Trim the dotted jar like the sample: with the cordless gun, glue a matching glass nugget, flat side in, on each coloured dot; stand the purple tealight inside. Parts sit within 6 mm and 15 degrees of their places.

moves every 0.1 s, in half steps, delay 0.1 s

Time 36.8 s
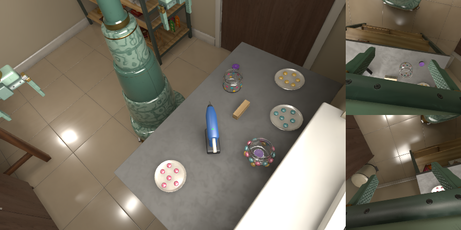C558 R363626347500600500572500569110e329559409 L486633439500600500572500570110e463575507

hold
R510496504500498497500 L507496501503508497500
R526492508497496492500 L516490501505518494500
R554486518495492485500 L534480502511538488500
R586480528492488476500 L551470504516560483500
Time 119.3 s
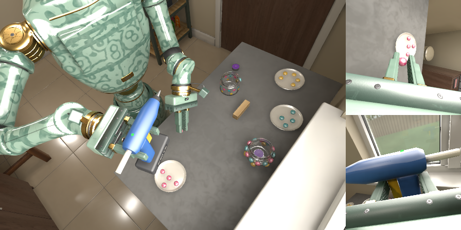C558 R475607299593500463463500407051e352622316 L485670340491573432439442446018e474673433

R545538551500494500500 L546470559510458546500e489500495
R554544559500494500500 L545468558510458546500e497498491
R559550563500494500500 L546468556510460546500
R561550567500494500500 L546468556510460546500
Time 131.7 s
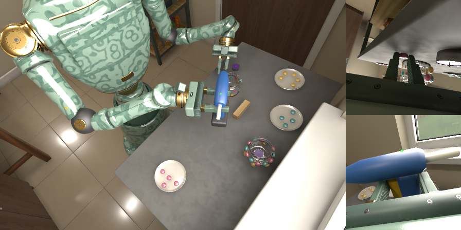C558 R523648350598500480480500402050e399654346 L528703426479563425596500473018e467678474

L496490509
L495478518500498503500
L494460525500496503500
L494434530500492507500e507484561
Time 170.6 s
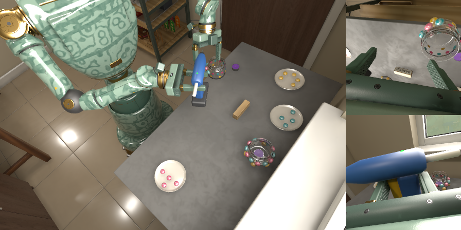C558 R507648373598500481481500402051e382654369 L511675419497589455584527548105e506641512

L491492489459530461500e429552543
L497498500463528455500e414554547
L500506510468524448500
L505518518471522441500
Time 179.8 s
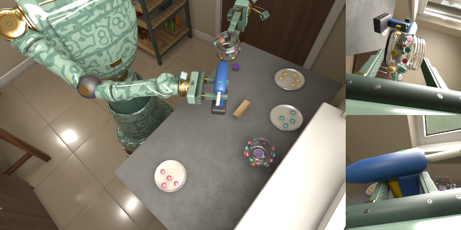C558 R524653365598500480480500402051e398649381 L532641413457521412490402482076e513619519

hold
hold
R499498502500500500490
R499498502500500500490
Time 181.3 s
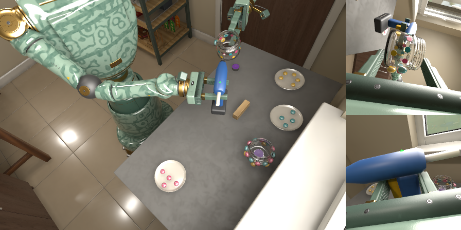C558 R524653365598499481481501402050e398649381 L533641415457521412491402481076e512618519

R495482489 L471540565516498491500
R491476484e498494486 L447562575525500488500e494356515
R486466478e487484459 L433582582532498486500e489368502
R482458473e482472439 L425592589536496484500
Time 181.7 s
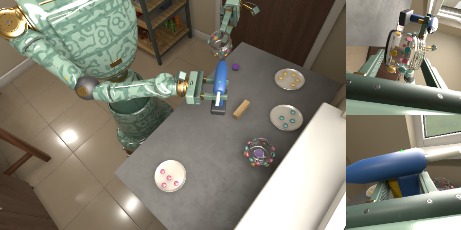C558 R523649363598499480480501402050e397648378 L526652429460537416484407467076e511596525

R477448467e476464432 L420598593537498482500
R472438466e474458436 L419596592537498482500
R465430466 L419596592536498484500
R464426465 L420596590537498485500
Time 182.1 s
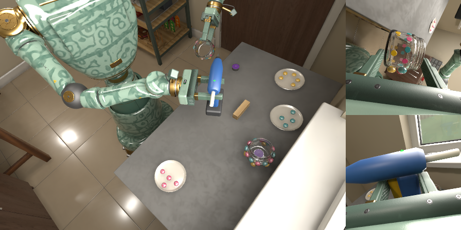C558 R518638356598499480481501402050e393641365 L510673449470563428474422443076e508580525

R464426465 L423598586539498483500
R464424465 L427604576537498482500
R462424464 L437616551535498485500
R464424465 L451628525533496484500
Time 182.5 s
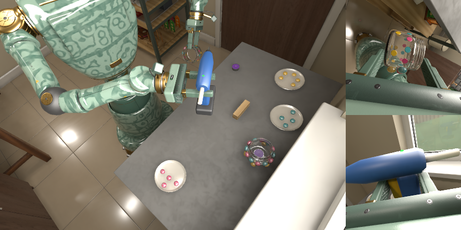C558 R510622348598500481481501402050e385630352 L494696466481583448467445424076e507583528

R466430464 L466634500530496485500
R468434468 L476632486527496485500e470674523
R466430469 L476640478529496486500e443690516
R463428469 L477650467529496486500
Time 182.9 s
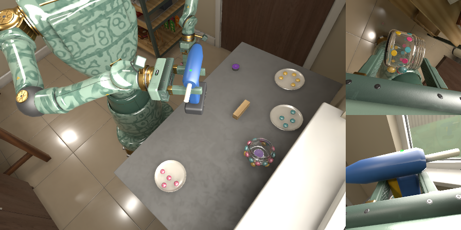C558 R503608341598500481481501402050e378617344 L487725466492594468464467413076e508613529

R462426464 L475654463530498485500
R463426462 L475654463530498485500
R462422464 L480648466525498486500
R461424465 L486638475518498488500
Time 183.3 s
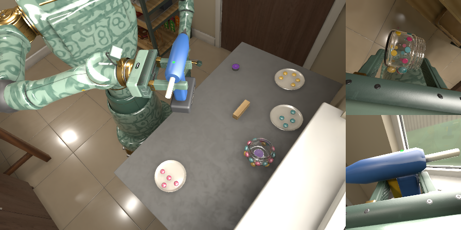C558 R495593333598500481481501402050e370603339 L482758460502599490463491407076e492652521

R461424465 L493620483511498491500
R462426466 L499602492
R464428468 L501576496502500497500
R467434470 L504548498
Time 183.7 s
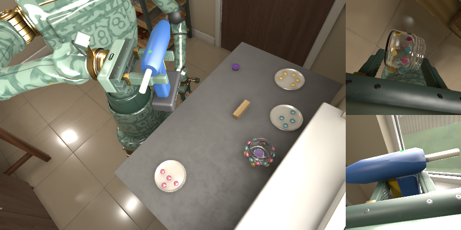C558 R487578326598500481481501402050e362587338 L480784457506600497464500407076e478669503

R473446476 L504522498
R478456480 L503508500
R483466486
R489476492
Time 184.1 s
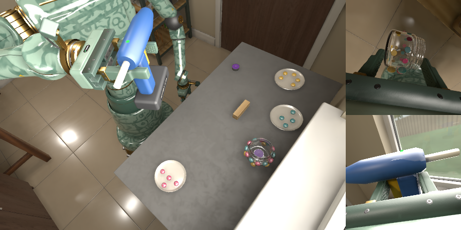C558 R482567320598500481481501402050e357575341 L480789457507600498464500407076e475672496

R493488495
R497494498
hold
hold
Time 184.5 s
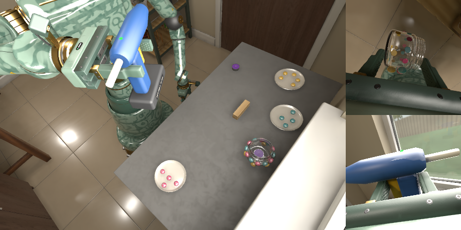C558 R481565319598500481481501402050e355571342 L480789457507600498464500407076e475672496

hold
hold
hold
R499498504 L502500501
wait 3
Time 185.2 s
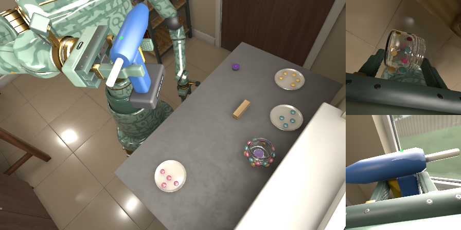C558 R481565320598500481481500402050e355571342 L481789457507600498464500407076e475672496

R499502502 L499500502
R500508500e500510497 L499506502e500508503
R500516500e501516496 L499516502e503516502
R500524500e501522496 L499524502e506524502
R500530500e499528494 L500528500e507530500
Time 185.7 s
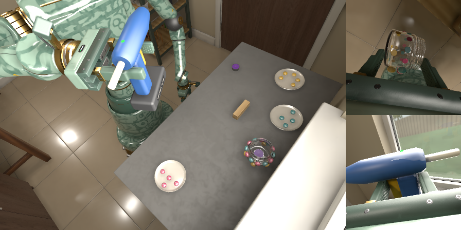C558 R481568320598500481481500402050e356573341 L480791457507600498464500407076e475674496

R500536500e499534492 L499536502e508536499
R500544500e498542489 L499544502e506542495
R500550500e500548486 L499550502502500501500e502546490
R500550500e499550484 L497550500e502546490
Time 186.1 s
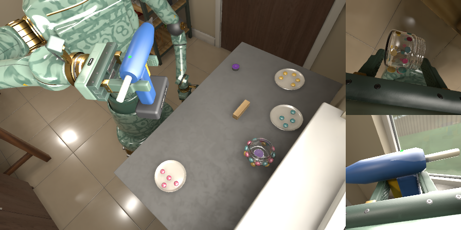C558 R481576319598500480480500402050e355581339 L480799458507600498464500407076e476682495

R500542500e499544487 L500544500e507542497
R499542502502500501500e499542487 L500540500e507542500
R499542502e499542487 L500540503e507542500
R499538502e501538488 L499538502e509540501
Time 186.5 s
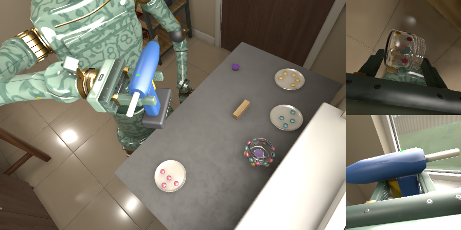C558 R482587319598500480480501402050e355591336 L480809458506600499464501407076e477691493

R500538500e501538488 L500538500e509540501
R499542502e499542487 L499542502e507542497
R500540500e499540487 L499540502e508540499
R500536500e501538488 L499538502e509540501
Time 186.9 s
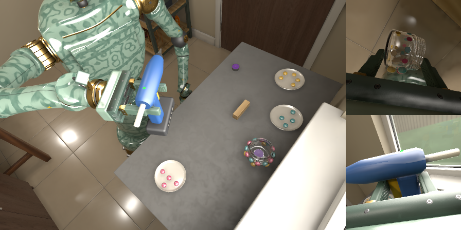C558 R482596319598501480480501402050e355600334 L480818458506600499464501407076e478700493

R499540502e500540486 L499540502e507542500
R499540502e500542486 L499540502e507542500
R500542500e500542486 L500542500e507542497
R499540502e500542486 L500540500e508542499
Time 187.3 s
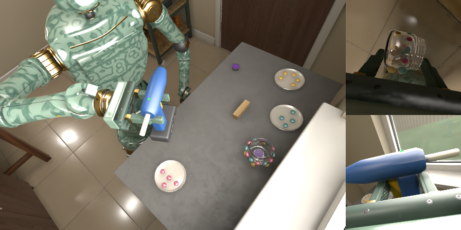C558 R482605319598501480480501402050e355609331 L480827458506600499464501407076e480709493

R499542502e500544486 L500542500e507542497
R499538502e500542486 L500540500e508540499
R499540502e500542486 L500542500e507542497
R499538502e500540486 L500538500e508540499
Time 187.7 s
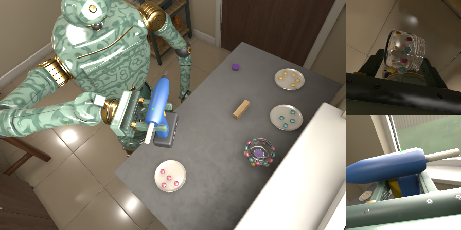C558 R482615319598501481481501402050e355618328 L480837458506600499464501407076e481718492

R499540502e500542486 L500540500e507540497
R499536502e502540487 L500536500e508538499
R499538502e502540487 L499538502e508538499
R499536502e502540487 L499538502e507540497
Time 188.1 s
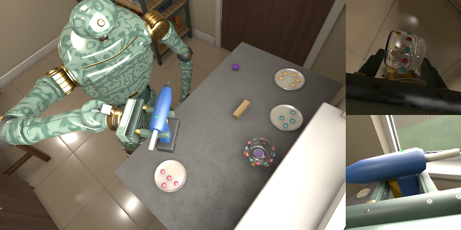C558 R482624318598501480480501402050e355627324 L480845458506600499464501407076e483726491

R499538502e503542485 L500540500e507540497
R499538502e503542485 L500540500e507540497
R499538504e503542485 L500540500e507540497
R498534503e503542485 L500538500e508540499
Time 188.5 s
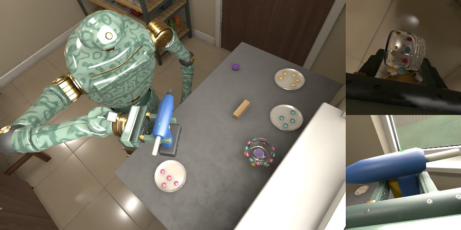C558 R482632319598501480480501402050e356636321 L480854458506600499464501407076e484735490

R498538503e501544484 L501540498e508540496
R499538502e501544484 L501540498e508540496
R498536503e503542485 L501538498e507538497
R497528505498500499500e502538487 L501532498e509536501
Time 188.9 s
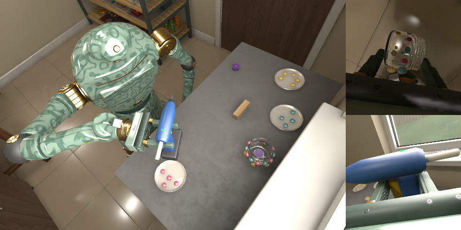C558 R482641319598501480480501402050e356645318 L480863458506600499464501407076e486744490

R497522505e502534490 L501526498498500499500e512532504
R498514503e501526491 L502518497e510522502
R497506505 L501512498e506514499
R497498505 L501504498
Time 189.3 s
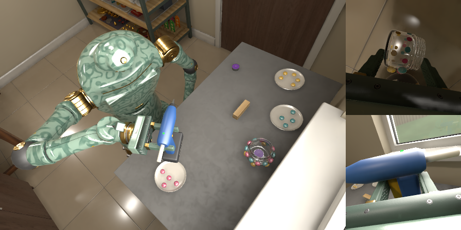C558 R481647319598500480480501402050e356652315 L481869457507600498464501407076e488750490

L500500500
hold
hold
hold
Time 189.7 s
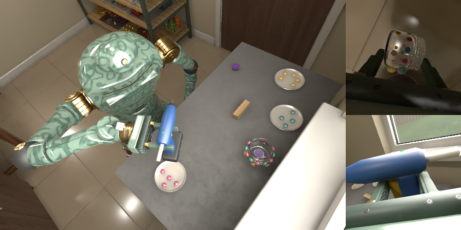C558 R481646320598500480480500402050e356652315 L481870457507600498464500407076e488751490

L496506499
L494516498
L489526495
L486534495
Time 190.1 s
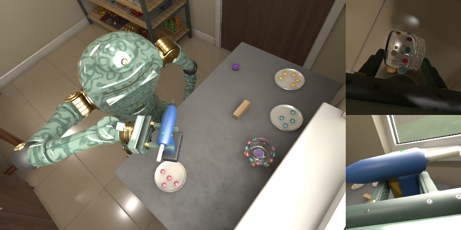C558 R481647320598500480480500402050e356653315 L480872457507600498464500407076e487752488

L489534495
L492530497
R499498502498500499500 L496522499
L499514502
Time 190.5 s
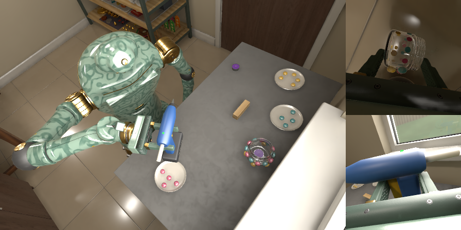C558 R481647320598500480480501402050e356653315 L478879456507600498464500407076e482757481

hold
L500500500
hold
hold
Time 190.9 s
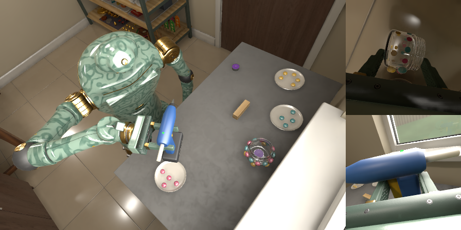C558 R481647320598500480480500402050e356653315 L478881456507600498464500407076e480758478

hold
L501502498
L501504498
L500506500
L500506500
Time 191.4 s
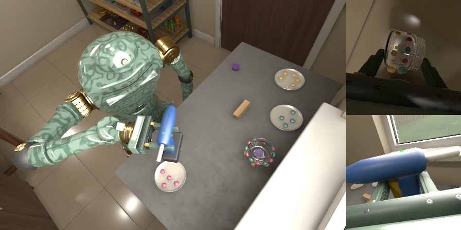C558 R481647320598500480480500402050e356653315 L478882455507600498464500407076e480758477

L500504500
L500502500
L499502502
L500502500
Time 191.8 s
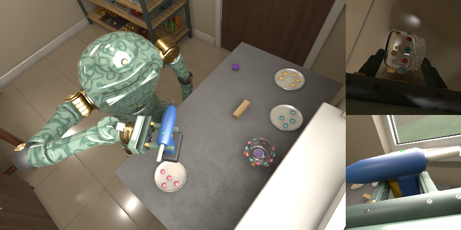C558 R481647320598500480480500402050e356653315 L478883455507600498464500407076e479759476

L500502500
L500502500
L502502501
L500502500
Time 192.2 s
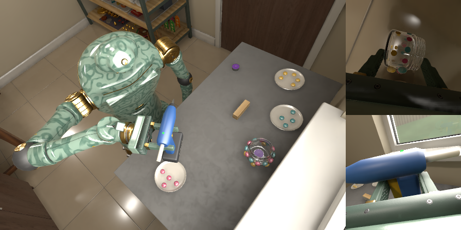C558 R481647320598500480480500402050e356653315 L478884455507600498464500407076e478759474

L500502500
L500502500
L500502500
hold
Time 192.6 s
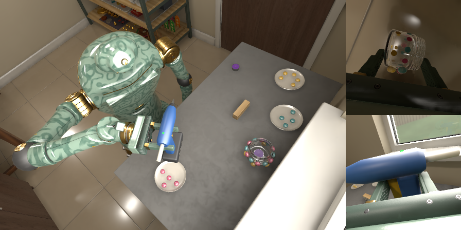C558 R481647320598500480480500402050e356653315 L478885455507600498464500407076e478760473

L499502502
hold
L500502500
L502502501
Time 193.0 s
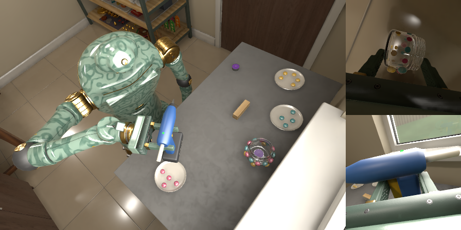C558 R481647320598500480480500402050e356653315 L478886455507600498464500407076e477760472

L500504500
L500498500
hold
hold
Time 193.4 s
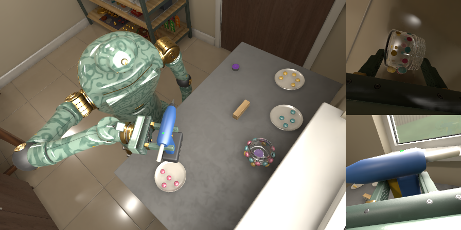C558 R481647320598500480480500402050e356653315 L478886455507600498464500407076e477760472

hold
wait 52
L500496500
hold
L500494500
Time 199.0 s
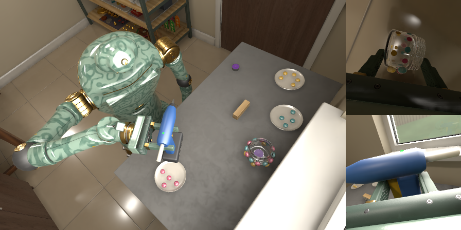C558 R481647320598500480480500402050e356653315 L478885455507600498464500407076e477760472

L500490500
L502482501
L500474500
L500464500
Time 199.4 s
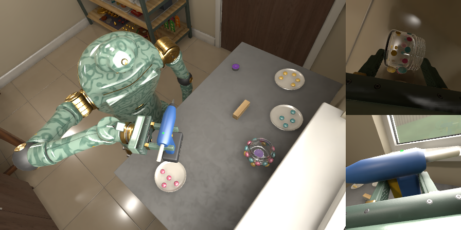C558 R481647320598500480480500402050e356653315 L478883455507600498464501407076e479759475

L500458500
L500456500
L500458500
L500468500
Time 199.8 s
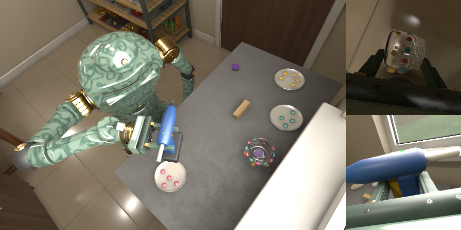C558 R481647320598500480480500402050e356653315 L478875455507600498464501407076e484755485

L500480500
L500490500
hold
L500498500
